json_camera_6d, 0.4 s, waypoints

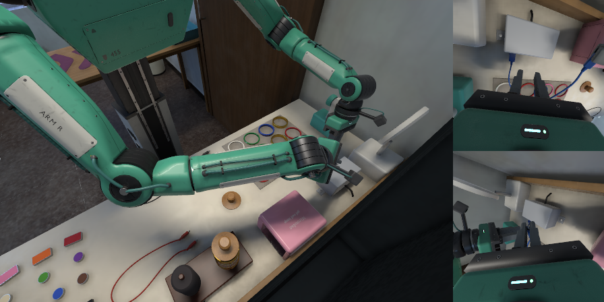R 319 38 608, 70 13 70, -28 95 10, 7. L 358 -11 716, -7 81 58, -81 29 -50, 25. Base. Camera 1479, -5 -63 -78
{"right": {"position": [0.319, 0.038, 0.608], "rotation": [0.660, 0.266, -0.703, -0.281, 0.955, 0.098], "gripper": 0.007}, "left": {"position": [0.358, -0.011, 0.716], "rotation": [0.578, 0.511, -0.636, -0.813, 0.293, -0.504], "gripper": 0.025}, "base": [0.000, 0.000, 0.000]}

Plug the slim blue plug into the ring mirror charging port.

{"right": {"position": [0.320, 0.039, 0.608], "rotation": [0.659, 0.267, -0.703, -0.281, 0.955, 0.098], "gripper": 0.000}, "left": {"position": [0.321, -0.013, 0.630], "rotation": [0.645, 0.292, -0.706, -0.716, -0.094, -0.692], "gripper": 0.025}, "base": [0.000, 0.000, 0.000]}
